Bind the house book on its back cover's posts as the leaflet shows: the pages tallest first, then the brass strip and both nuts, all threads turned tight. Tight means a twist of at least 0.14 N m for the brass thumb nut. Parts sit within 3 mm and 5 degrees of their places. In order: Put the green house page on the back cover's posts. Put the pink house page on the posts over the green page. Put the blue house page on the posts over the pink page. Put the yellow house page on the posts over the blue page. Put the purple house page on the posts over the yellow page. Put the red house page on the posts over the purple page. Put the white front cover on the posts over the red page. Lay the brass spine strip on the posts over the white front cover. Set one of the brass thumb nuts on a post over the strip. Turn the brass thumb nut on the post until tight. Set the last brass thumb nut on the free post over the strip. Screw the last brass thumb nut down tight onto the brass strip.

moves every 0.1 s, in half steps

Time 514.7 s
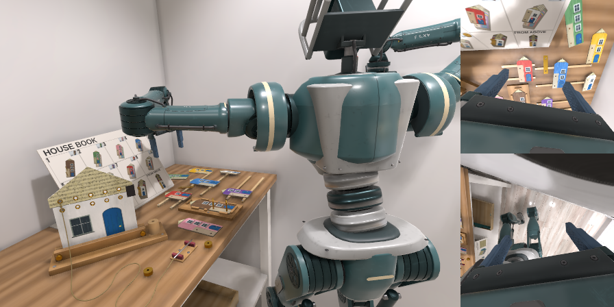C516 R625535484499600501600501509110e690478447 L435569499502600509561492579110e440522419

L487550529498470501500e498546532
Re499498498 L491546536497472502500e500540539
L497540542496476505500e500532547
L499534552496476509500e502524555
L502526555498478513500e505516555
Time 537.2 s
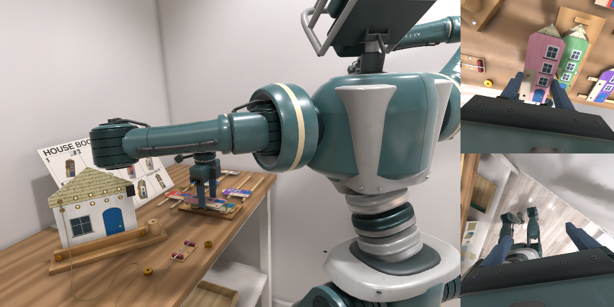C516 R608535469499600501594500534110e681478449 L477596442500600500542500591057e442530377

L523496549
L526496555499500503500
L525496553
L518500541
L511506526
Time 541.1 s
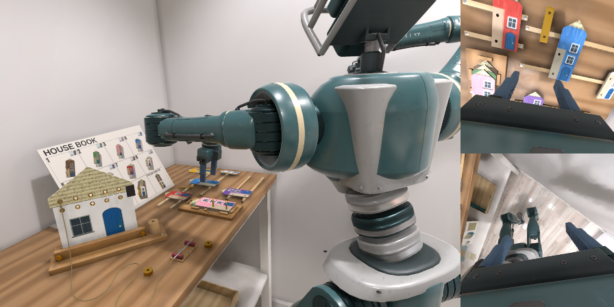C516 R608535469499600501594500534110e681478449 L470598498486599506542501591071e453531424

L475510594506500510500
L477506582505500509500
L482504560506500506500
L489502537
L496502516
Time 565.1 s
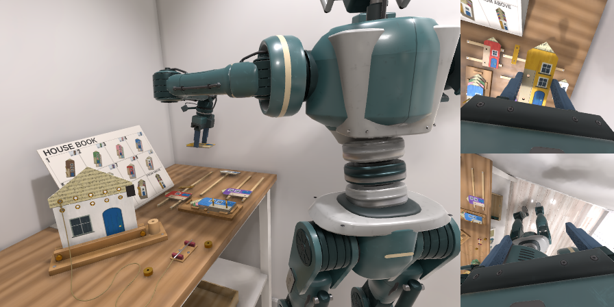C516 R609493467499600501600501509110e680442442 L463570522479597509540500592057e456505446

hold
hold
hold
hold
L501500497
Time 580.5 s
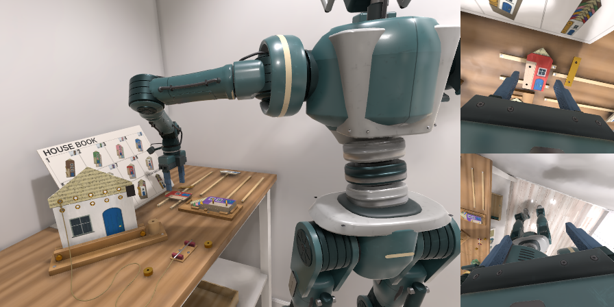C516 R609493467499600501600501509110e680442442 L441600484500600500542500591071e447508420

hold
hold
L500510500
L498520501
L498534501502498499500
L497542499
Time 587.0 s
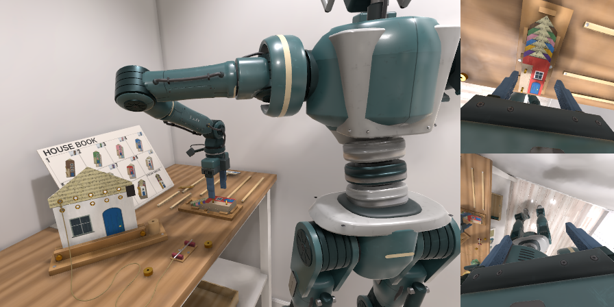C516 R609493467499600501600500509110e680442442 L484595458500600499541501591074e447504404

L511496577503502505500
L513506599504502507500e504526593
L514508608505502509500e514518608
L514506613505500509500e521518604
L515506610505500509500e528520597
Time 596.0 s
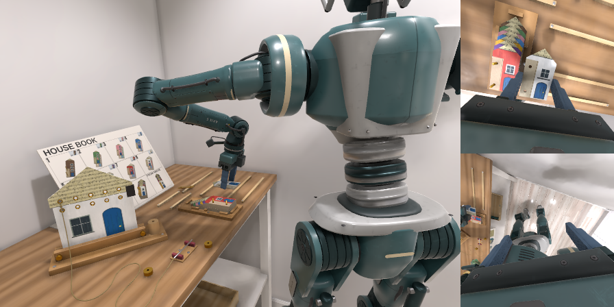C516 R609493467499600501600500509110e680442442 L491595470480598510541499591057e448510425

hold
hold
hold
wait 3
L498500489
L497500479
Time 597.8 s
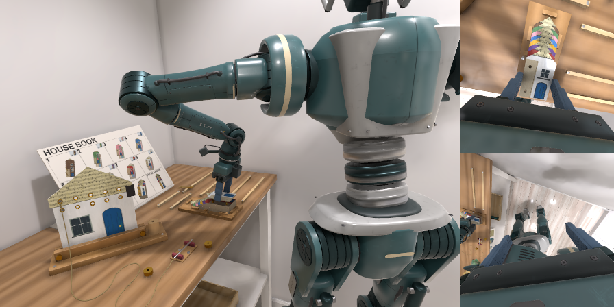C516 R609493467499600501600501509110e680441442 L488597453479597510541500591057e447507409

L498510501502500499500
hold
hold
hold
hold
L498502501
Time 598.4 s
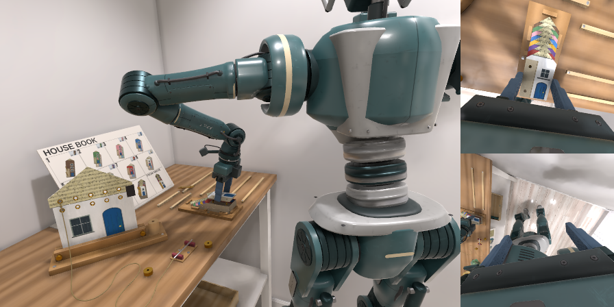C516 R609493467499600501600501509110e680442442 L488597453479597510541500591057e446507409

L498492501
L500484504
L504480511
L508486528
L510494548
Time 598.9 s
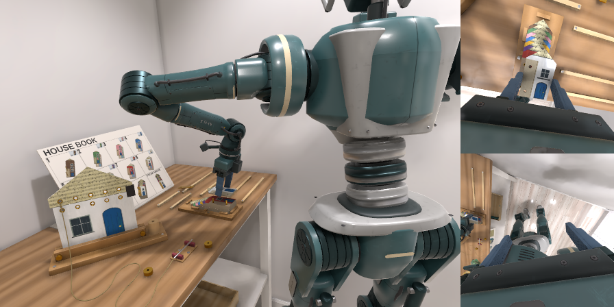C516 R609493467499600501600501509110e680442442 L488594457480597510541499591057e446507410

L514498562
L515500563501500502500
L513498548
L509498530e505502532
L504500514e504498519
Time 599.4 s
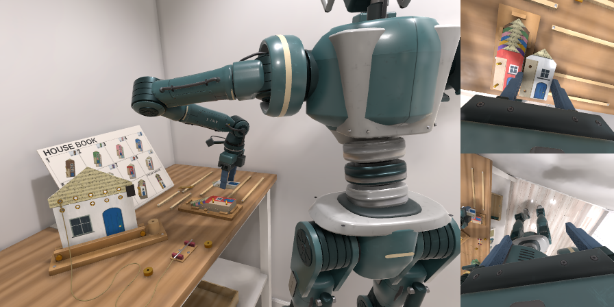C516 R609493467499600501600500509110e680442442 L491594470479597511541499591057e448510423

L500500504
hold
hold
hold
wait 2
L496502486
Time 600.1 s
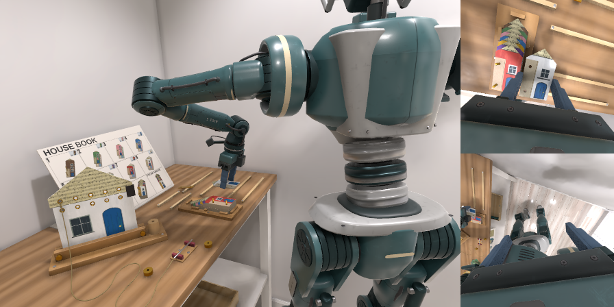C516 R609493467499600501600500509110e680442442 L491594470479597511541499591057e448510424

L493502469
L488502449
L485504437
L486506438
L488508449
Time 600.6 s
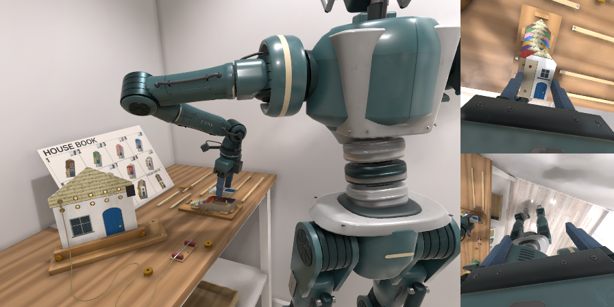C516 R609493467499600501600501509110e680442442 L488595455479597511541499591057e447508411

L492512472
L498516489
L500516500
L500514500
hold
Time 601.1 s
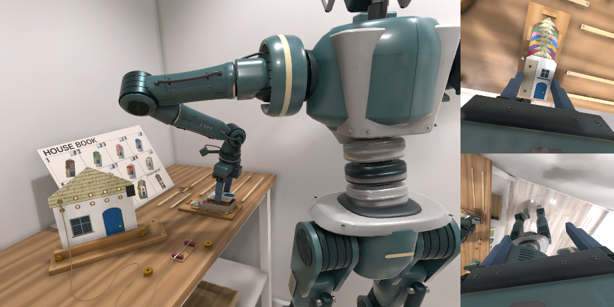C516 R609493466499600501600501509110e680442442 L488597453478597510541499591057e446508409

hold
hold
L498510501
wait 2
L498502501
L498492501
L500484504
L503480510500502500500
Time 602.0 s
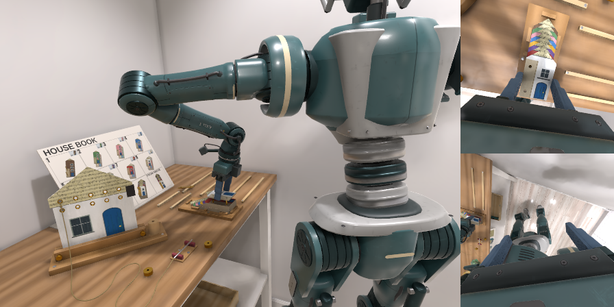C516 R609493467499600501600500509110e680442442 L487596453479597511541499591057e446507408

L509486530
L511494549
L513500560
L515500563501498502500
L514498550
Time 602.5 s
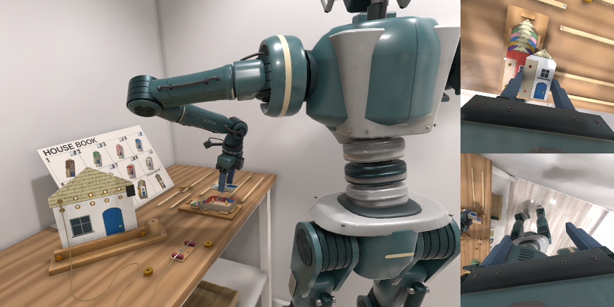C516 R609493467499600501600500509110e680442442 L490594466479597511541499591057e447510420

L509498530e505502532
L503500512e504494519
Le500496504
L500500500
hold
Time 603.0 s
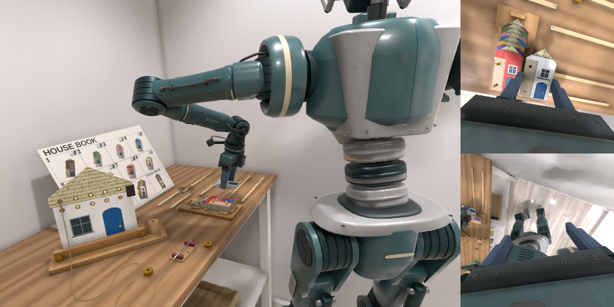C516 R609493467499600501600500509110e680442442 L491594470478597511541499591057e448510424

hold
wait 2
L497502488
L492502472
L488504449
L484504435
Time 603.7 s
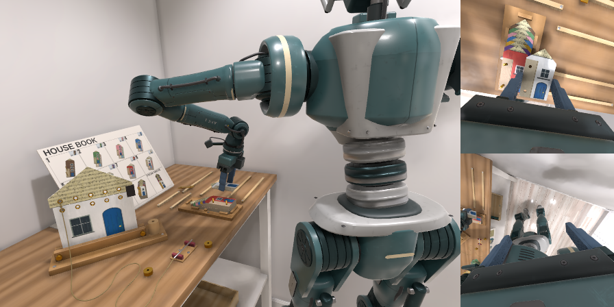C516 R609493467499600501600501509110e680442442 L490594464478597511541499591057e447509419

L484504438
L486506450
L494512471
L498516489
L500516500
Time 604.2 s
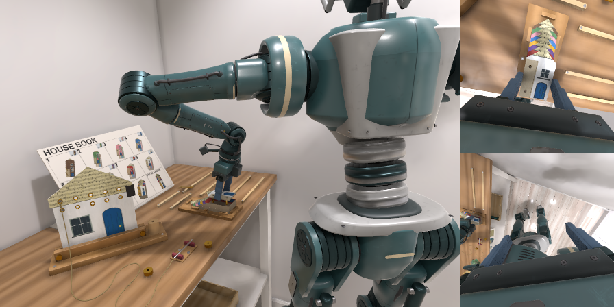C516 R609493467499600501600501509110e680442442 L488597453478597511541499591057e446507409

L500514500
L500510500
hold
hold
hold
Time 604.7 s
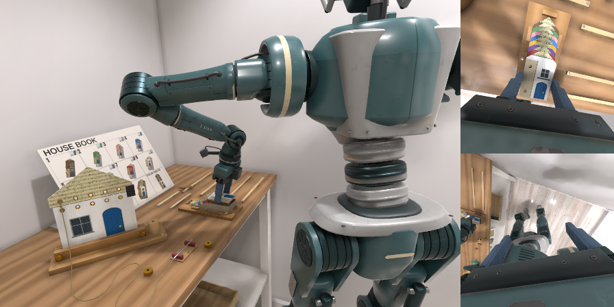C516 R609494467499600501600500509110e680442442 L487599453478597511541499591057e447508410

hold
hold
hold
L500504500
L500510500
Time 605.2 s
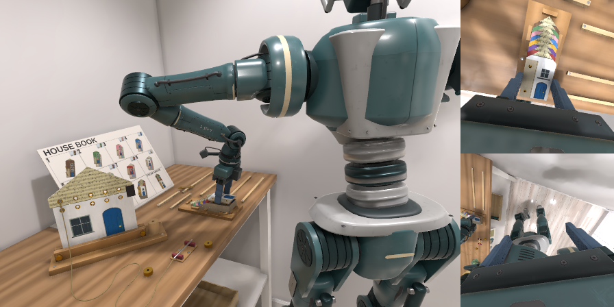C516 R609493467499600501600501509110e680442442 L487599453478597511541499591057e447508410

L501514502
L501512502500500500511
hold
hold
L500502500
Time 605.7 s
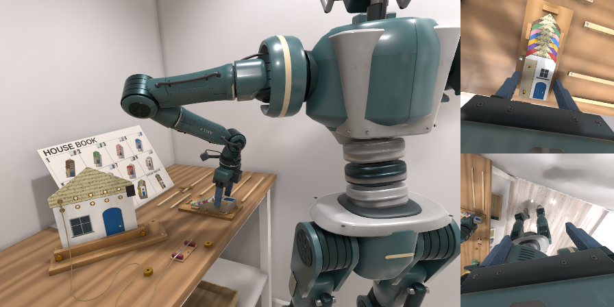C516 R609493467499600501600500509110e680442442 L487601453478597511541499591068e447509412

hold
hold
hold
L498488501
L498474501500500500464
L494466506
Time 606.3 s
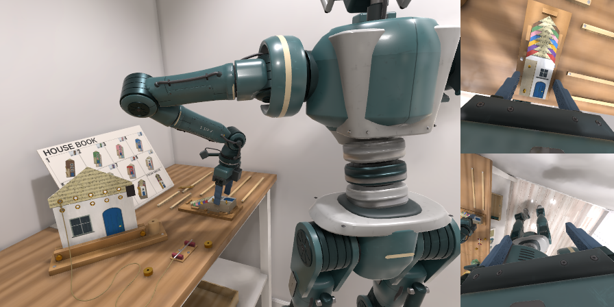C516 R609493467499600501600500509110e680442442 L487600453478597511541499591068e447508410

L487466517499500498500
L470480539498498497500
L455498557497494495500
L444506571497492495500
L440508578497494495500
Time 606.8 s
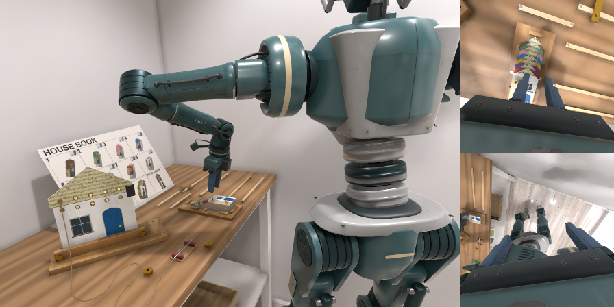C516 R609493467499600501600500509110e680442442 L478595465481598509538499593032e446507410

L439508581499494494500
L439508581498492492500
L437508582498492492500e505504551
L439508581497494495500e508502560
L438508584497494495500
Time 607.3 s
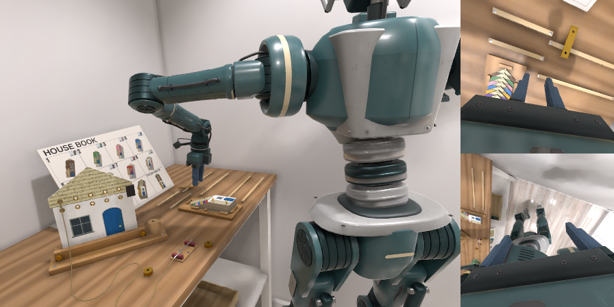C516 R609493467499600501600501509110e680442442 L461598487487599505532499595032e448508422

L441508580499492494500
L442508574499492494500
L449508566497494495500
L465506547498496497500
L480502528
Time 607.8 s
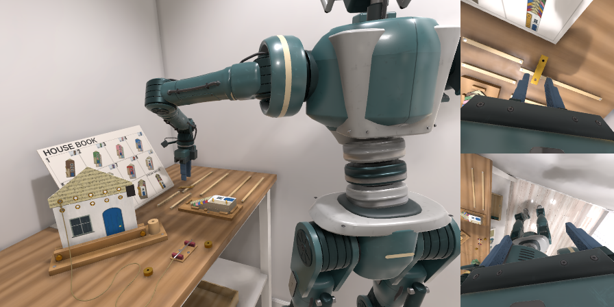C516 R609493467499600501600500509110e680442442 L447600505492600502526500597032e452511438

L488500512500498500500
hold
hold
hold
hold
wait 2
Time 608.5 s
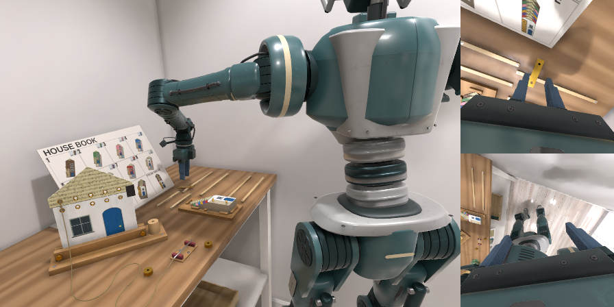C516 R609493467499600501600501509110e680442442 L445600507491600502525500597032e453512439

L500502500500506500500
L497502499500510500500
L496502498500516500500
L496504498500522500500
L497504499500520500500
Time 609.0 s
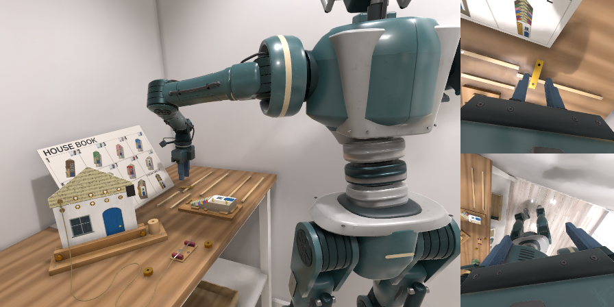C516 R609493467499600501600500509110e680442442 L445600506492600503534500594032e453512439

L497502499500514500500
L499500498
hold
hold
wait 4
L500510500
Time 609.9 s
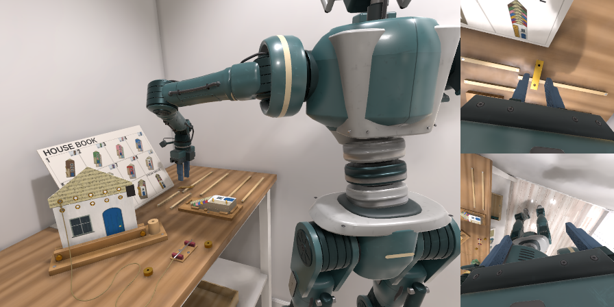C516 R609493467499600501600500509110e680442442 L444600506492600503542500591032e453512438

L500520500
L501536502
L501544502
L500540500
L500526500503500501500
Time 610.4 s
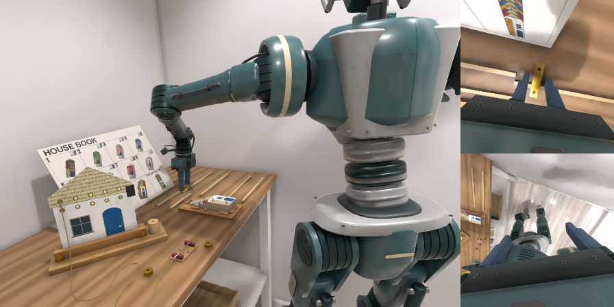C516 R609493467499600501600500509110e680442442 L444609506492600503542501591032e455516441

L500512500
L499504498500500500500
hold
L500500500500500500478
hold
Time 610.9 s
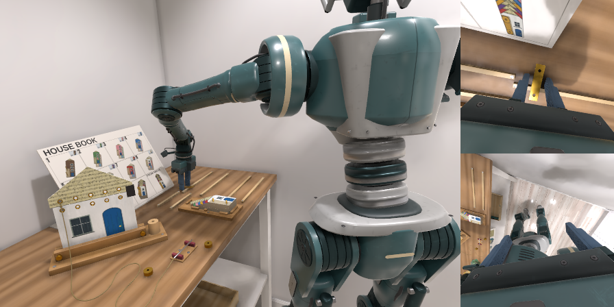C516 R609493467499600501600501509110e680442442 L444611506492600504542500591029e455516441

hold
hold
hold
hold
L500488500
L500472500
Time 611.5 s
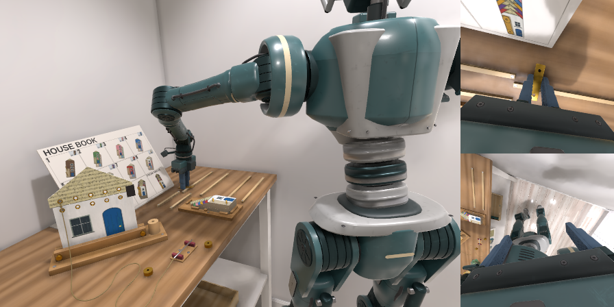C516 R609493467499600501600500509110e680442442 L444610506491600504542500591017e454516441

L500448500
L505434501
L523436500501502502500
L546452498502504503500
L571474497502508503500
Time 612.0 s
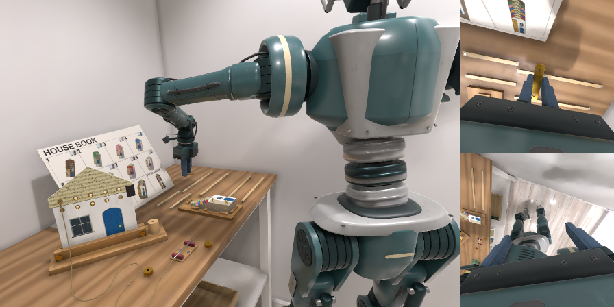C516 R609493467499600501600500509110e680442442 L449596506491599506544499590017e452510436

L591490499502508503500e502492508
L600498500503508505500e507494519
L602500499503508505500e510500524
L604500498503510505500e513506529
L604500498503510505500e517506536
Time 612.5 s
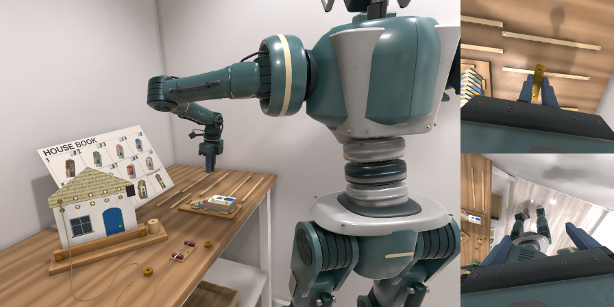C516 R609493467499600501600500509110e680441442 L476594506487599509551499586017e453510440

L603500501503510505500e522504545
L603500501503508505500
L602500499503508505500
L602500499503510505500
L602498499503510505500
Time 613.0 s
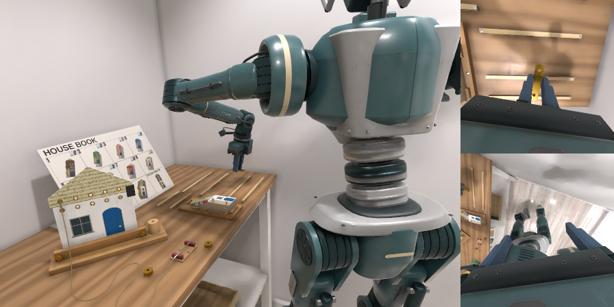C516 R609493467500600501600500509110e680442442 L504594506483598513558499581017e462512454

L602498499503508505500
L595500499502508503500
L583500499504508502500e550506549
L560500499
L535498500501504502500
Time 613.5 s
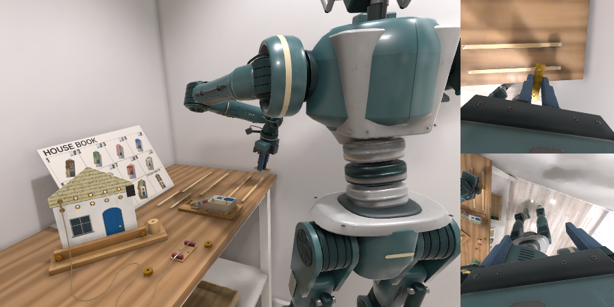C516 R609493467500600501600500509110e680442442 L527594506481597517563499577017e475515468

L514498501
L505500501
hold
hold
hold
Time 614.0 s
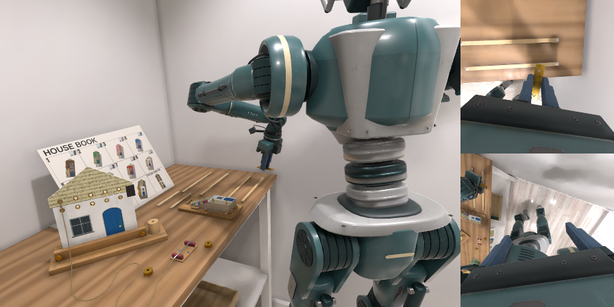C516 R609493467499600501600500509110e680442442 L529594506480597517564500577017e476515469

B495504506
B486511515
B475518525
B466524534
B460528541
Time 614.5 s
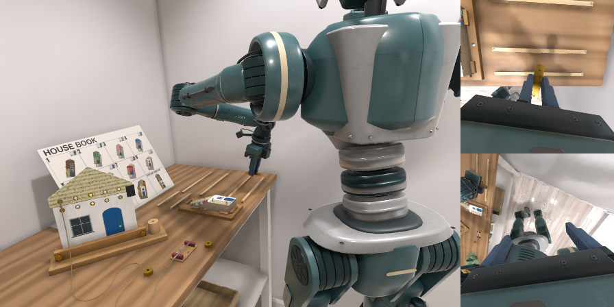C516 R596493456499600500599501517110e671442439 L513594489479597515558500582017e466515451

B457530544
B456531544
B459529542
B465525536
B472520529
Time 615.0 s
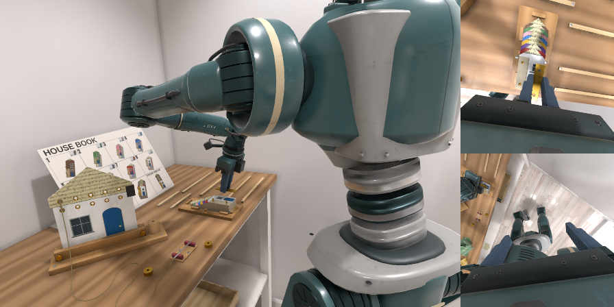C516 R575493434500600501595500532110e652442428 L488594454477597512545499590017e447515408

B482513520
B492506509
hold
hold
hold
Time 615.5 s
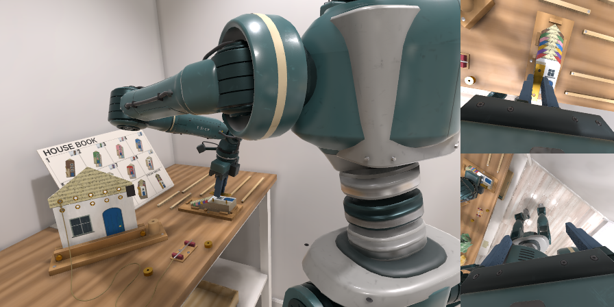C516 R573494431499600500594501534110e648442425 L485594449477597511542500591017e444515398

hold
hold
hold
hold
L500504500
L500508500
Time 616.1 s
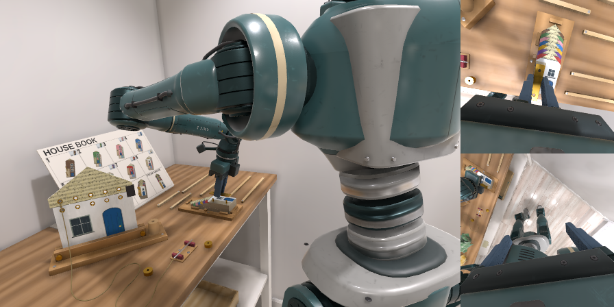C516 R573493431499600500594501534110e648442425 L485594448477597511542500591017e444515398

hold
hold
hold
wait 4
L500506500
L499510503501498502500
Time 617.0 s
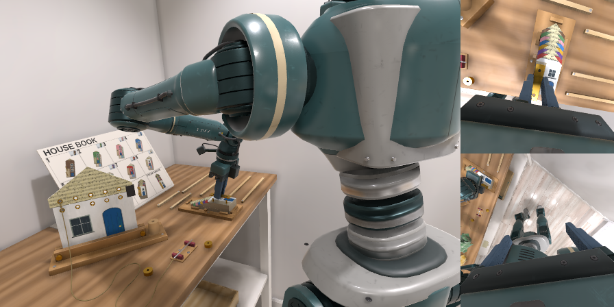C516 R573493431499600500594500534110e648442425 L485596448477597511542500591017e444516399

L500514504
L501514502
L500514500
L500510500
L501506502
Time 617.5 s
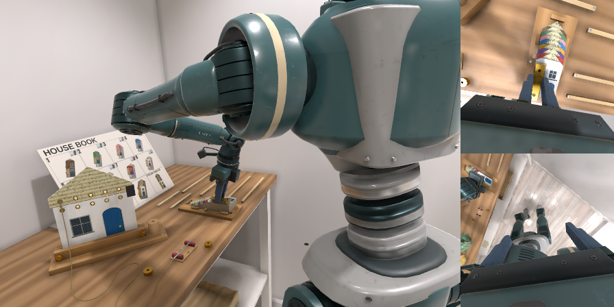C516 R573493431499600501594500534110e648442425 L485599449476596511542500591017e445518399

hold
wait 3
L500496500
L500488500
L498480501
L500478500
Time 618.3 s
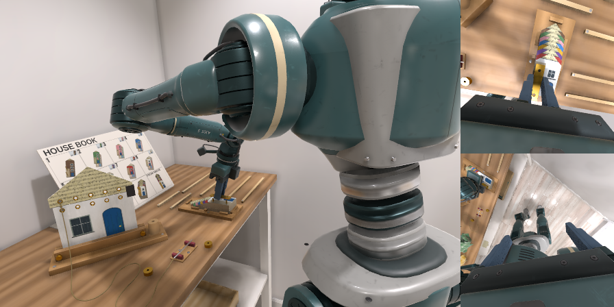C516 R573493431499600500594500534110e648442425 L485596449476596511542500591017e444516399

hold
L500496500
hold
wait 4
L500506500
L500512500498498501500
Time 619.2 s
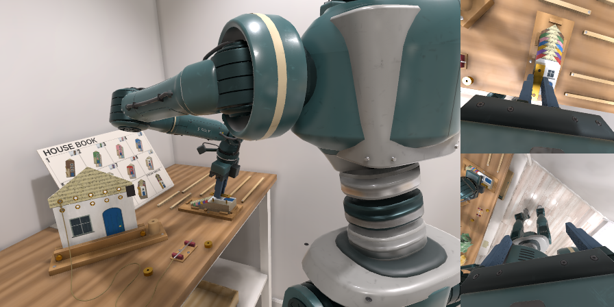C516 R572493431499600500594500534110e648442425 L485596449476596511541500591017e444516399

L500516500
L500516500
L498516501
L498514501
hold
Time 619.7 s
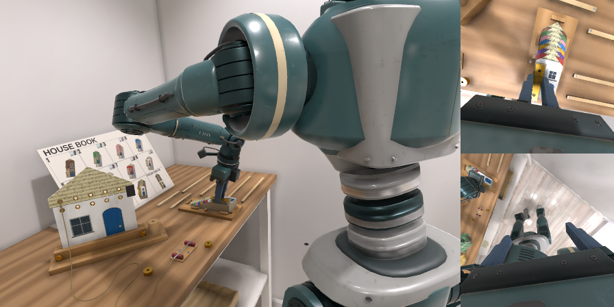C516 R573493431499600501594501534110e647442425 L485599449475596510541500591017e445518400

hold
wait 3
L500498500
L500490500
L500482500
L499480498
